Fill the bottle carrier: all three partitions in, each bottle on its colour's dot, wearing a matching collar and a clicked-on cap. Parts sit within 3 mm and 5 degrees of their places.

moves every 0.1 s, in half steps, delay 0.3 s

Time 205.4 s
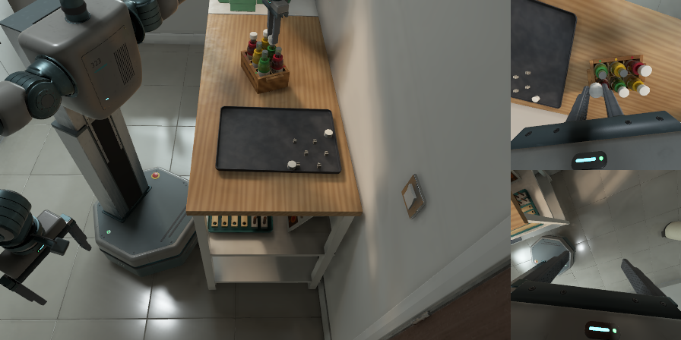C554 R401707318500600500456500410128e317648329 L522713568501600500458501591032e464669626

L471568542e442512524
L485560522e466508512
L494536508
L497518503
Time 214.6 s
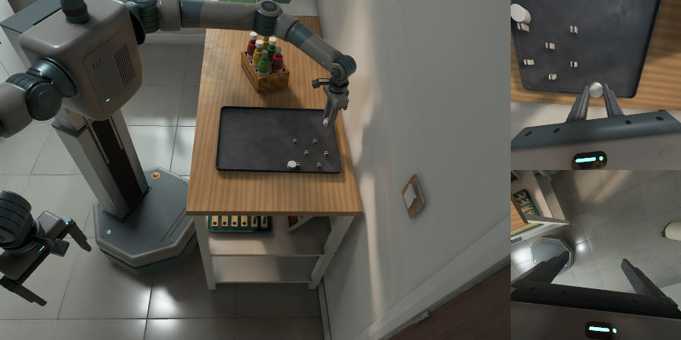C554 R401707318500600500456500410128e317649329 L580758500501600500476500597032e514679558

L430418603500496502500
L430416603500496502500e446462603
L430418605501494504500
L432416604
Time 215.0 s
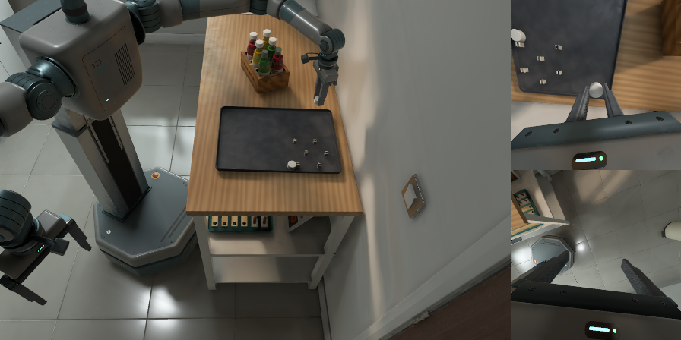C554 R401707318500600500456500410128e317649329 L570744517501600500474500597032e507673580

L432418604499496504500
L432418602500496502500
L430418603500496502500
L430418603500496502500
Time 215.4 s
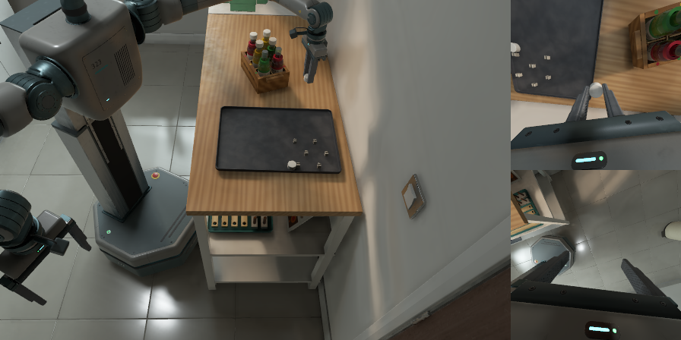C554 R401707318500600500456500410128e317649329 L557729536501600500472500596032e497668597

L428424605500496502500
L427452610500496502500
L426486612500496502500
L435530600
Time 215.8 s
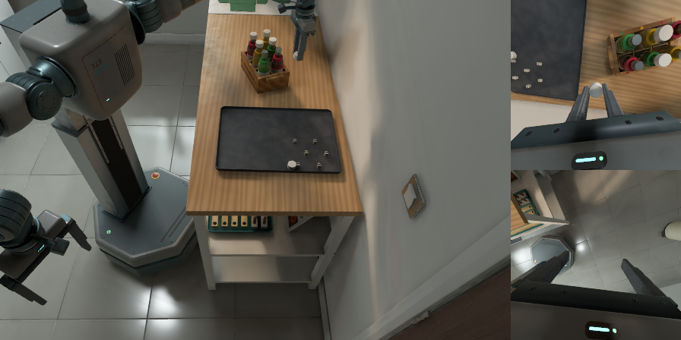C554 R401707318500600500456500410128e317648329 L547717551501600500470500595032e484666610

L447562580
L466572549
L481562525
L492538510
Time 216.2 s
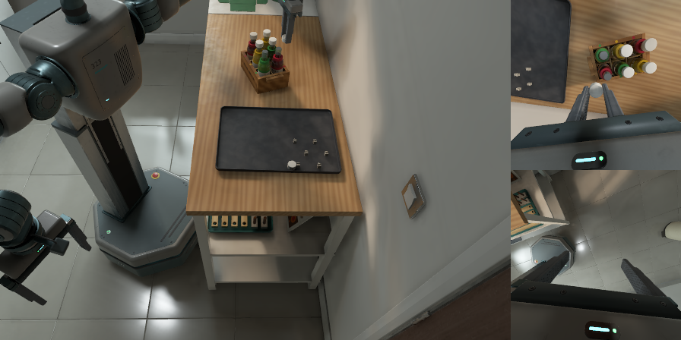C554 R401706318500600500456500410128e317648329 L535718570500600500468500595032e470669622

L497518503
hold
hold
hold
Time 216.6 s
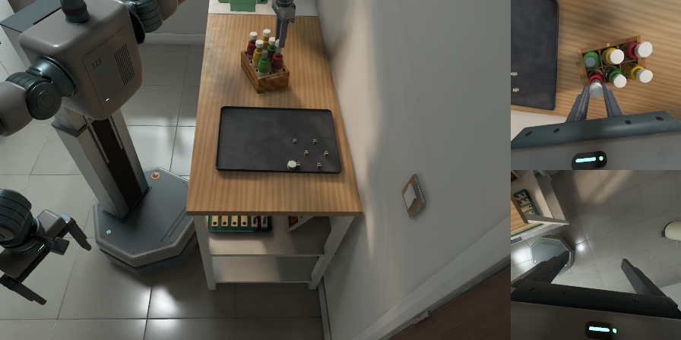C554 R401707318500600500456500410128e317648329 L533726573500600500468500595032e466671625

L498510500
L498522500
L498532500
L498532500
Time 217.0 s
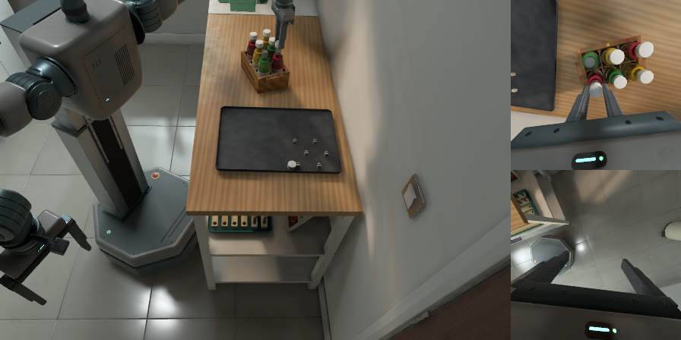C554 R401707318500600500456500410128e317648329 L533727573500600500468500595032e466671625

L498528500
L498524500
L498518500
L498522500
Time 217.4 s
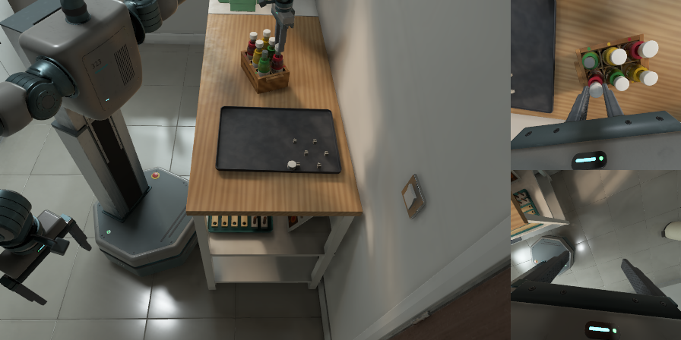C554 R401707318500600500456500410128e317648329 L533732573500600500468500595032e466671625

L499522502
hold
L499506502
L499494502
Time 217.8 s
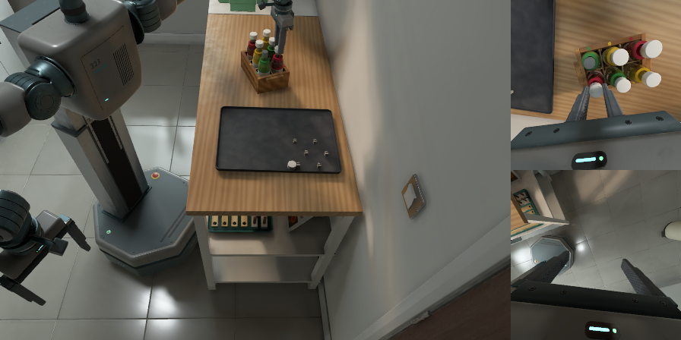C554 R400707318500600500456500410128e317648329 L533733573501600500467500595032e466671625

L499488502
L499486502
L496486501
hold
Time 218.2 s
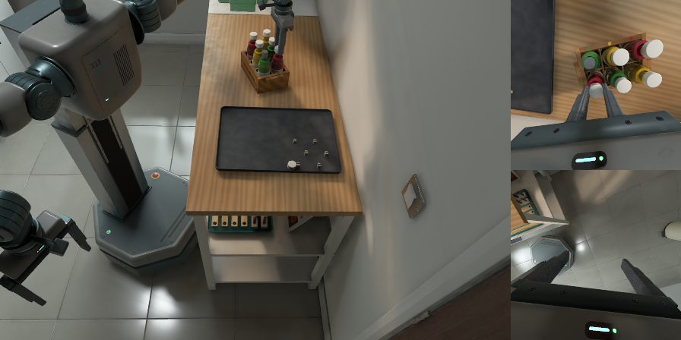C554 R401707318500600500456500410128e317648329 L533733573500600500468500595032e466671625

hold
hold
hold
hold
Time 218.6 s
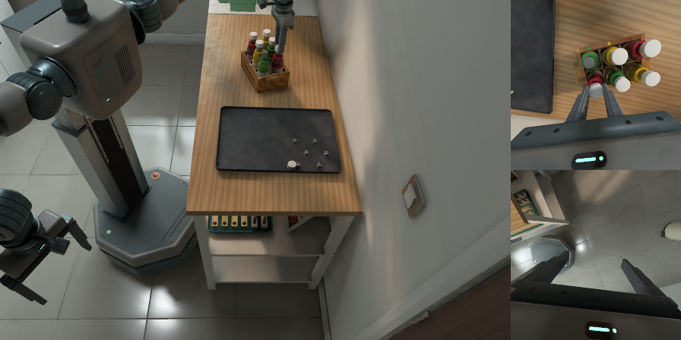C554 R401706318500600500456500410128e317648329 L533732573500600500468500595032e466671625

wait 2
L500496500
L500502500
L500508500500500500511
hold
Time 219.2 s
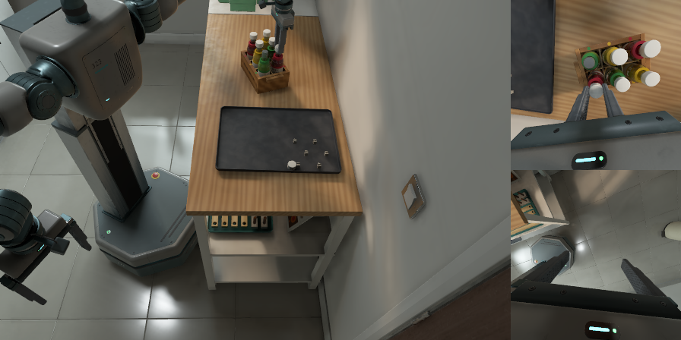C554 R401707318500600500456500410128e317648329 L533732573500600500468500595032e466671625

hold
hold
L498496500
L498478500
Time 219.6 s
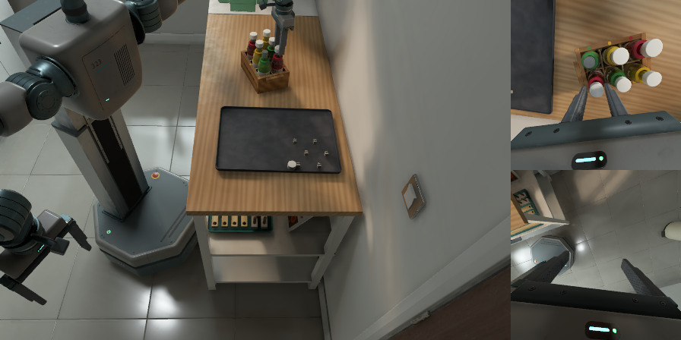C554 R401707318500600500456500410128e317648329 L533733573500600500468500595043e466671625

L498452499500500500506
L498424484
L500406465
L506412431e553478463
L510434401500502500500e568474449
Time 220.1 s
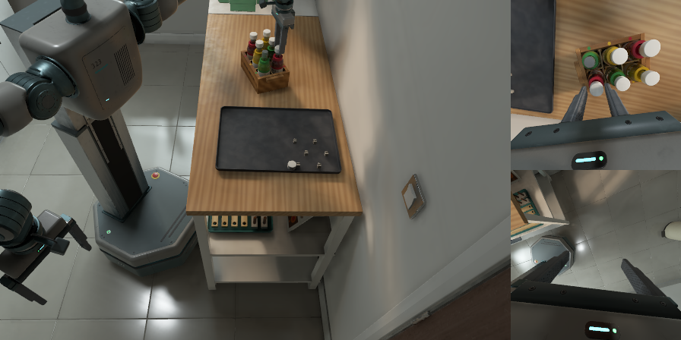C554 R401707318500600500456500410128e317648329 L533729573500600500468500595049e467671624

L511476380
L511512374
L509538373500502500500
L509552373500504500500
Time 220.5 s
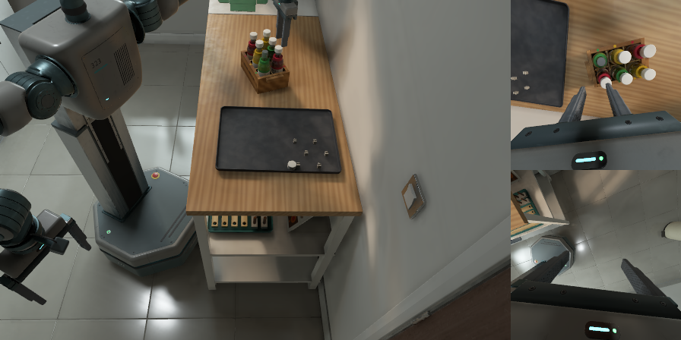C554 R401707318500600500456500410128e317648329 L535716561500600500468500595049e477667617

L509556374
L511558374498504500500e571502419
L511558374498504499500
L511556374498504499500
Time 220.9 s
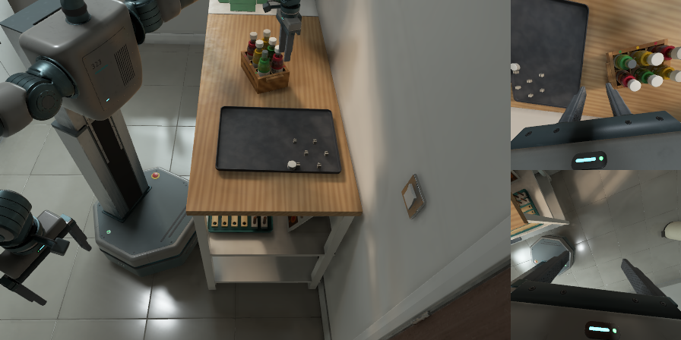C554 R401707318500600500456500410128e317648329 L537722539500600501469499595049e489667606

L509556373
L509558374498504500500
L511558374
L511558374498504499500
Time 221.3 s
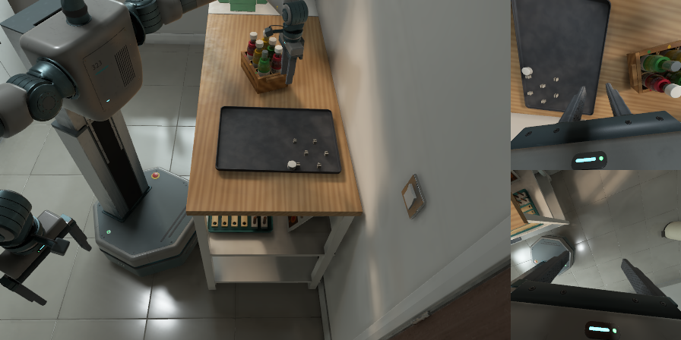C554 R401707318500600500456500410128e317649329 L539732518500600501471499596049e500668591

L511558374500504498500
L511558374
L511556374500504498500
L511556374e531526380
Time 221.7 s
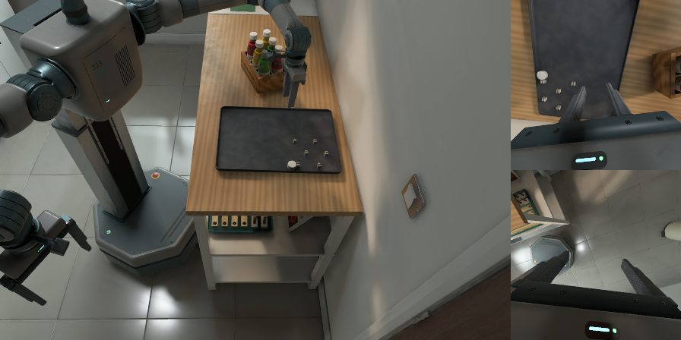C554 R401707318500600500456500410128e317649329 L541742497499600500473500596049e510672573

L511556374498504499500
L510558378
L510558385
L511556397
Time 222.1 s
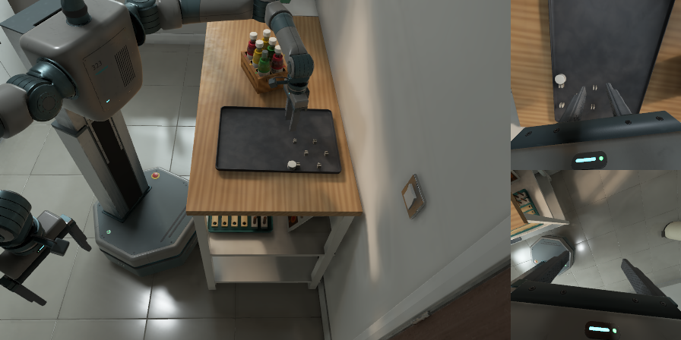C554 R401707318500600500456500410128e317648329 L543751475500600501475499597049e516677552

L508548420
L506540445500502498500
L504524472
L502510489
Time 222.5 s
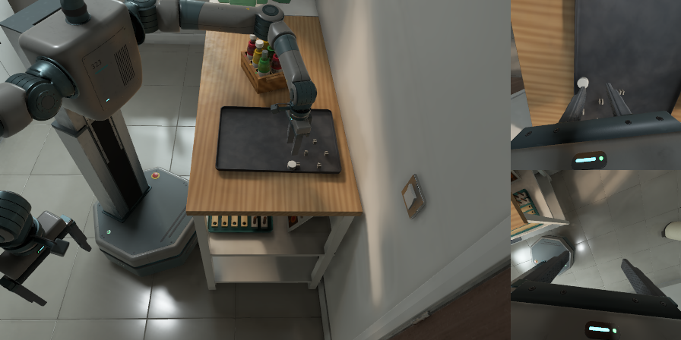C554 R401707318500600500456500410128e317649329 L545761456499600501476499597049e517682534

L500502498498500499500
L499498502
hold
hold
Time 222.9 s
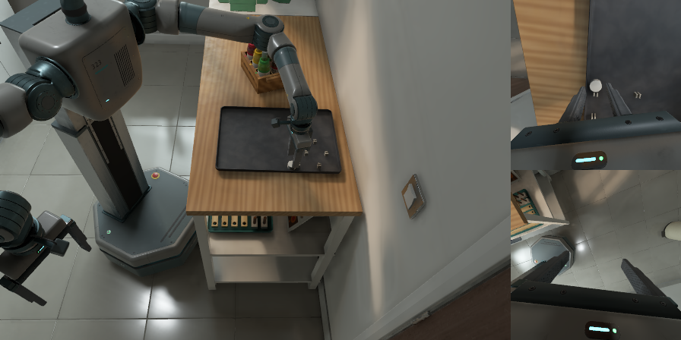C554 R401707318500600500456500410128e317649329 L545766450500600501477499597049e517684529

L499514502
L500528502
L499538504
L499534504
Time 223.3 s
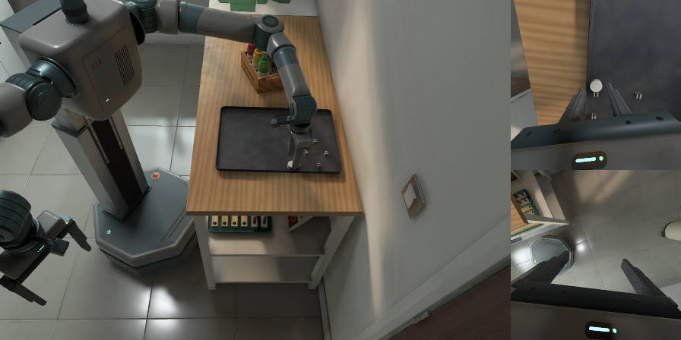C554 R401707318500600500456500410128e317649329 L545766450500600500477500597049e517684530

L499522502
L499510502
hold
L499498502500500500460
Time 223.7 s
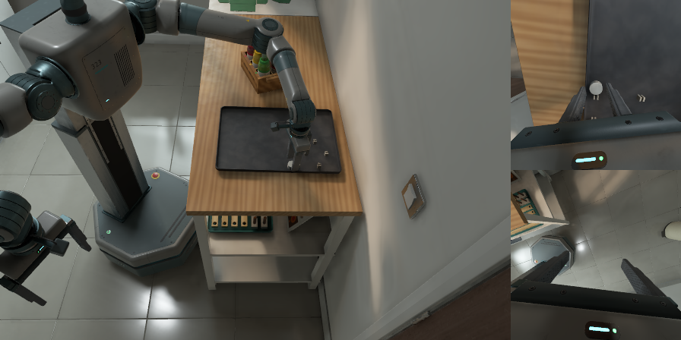C554 R401707318500600500456500410128e317649329 L545772450500600500477500597049e516688529

L499498502500500500460
L500498502500500500468
hold
L499494504
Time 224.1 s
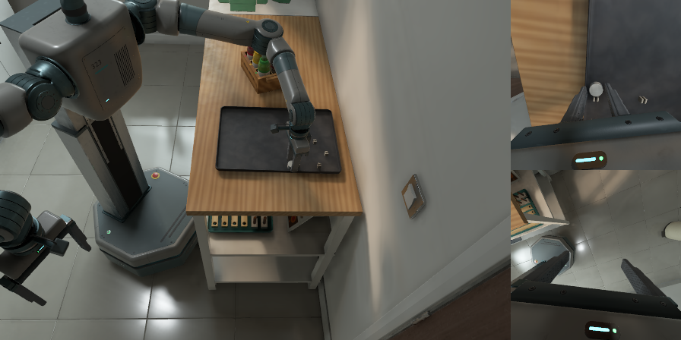C554 R401707318500600500456500410128e317649329 L545772450500600500477500597032e516688529

L499476504
L498452509
L493424524
L487408548
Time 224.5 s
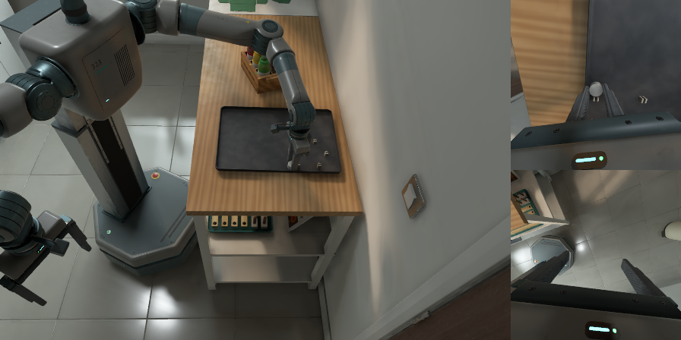C554 R401707318500600500456500410128e317649329 L545772450500600500477500597032e516687529

L480408579
L475420604
L471430620
L470434626
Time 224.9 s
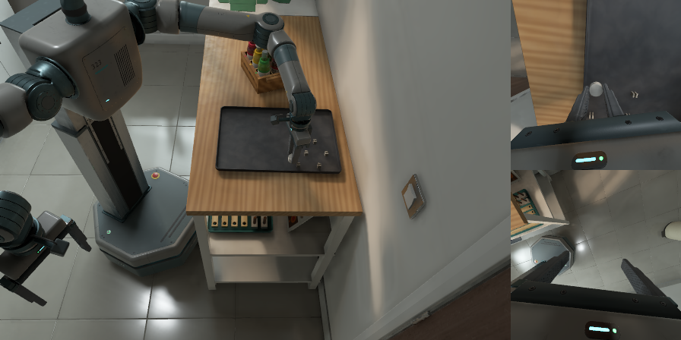C554 R401707317500600500456500410128e317649329 L544758456501600500477500597032e517680538

L469436629e475462621
L469436629
L467438629
L466438627
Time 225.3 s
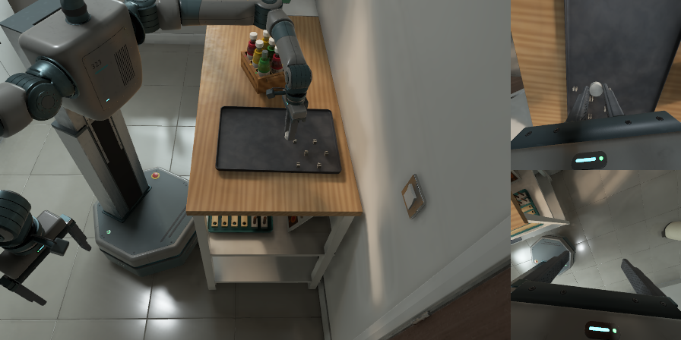C554 R401707318500600500456500410128e317649329 L540748474501600499477501597032e515674558

L469438629
L469436629
L469436629
L468436627
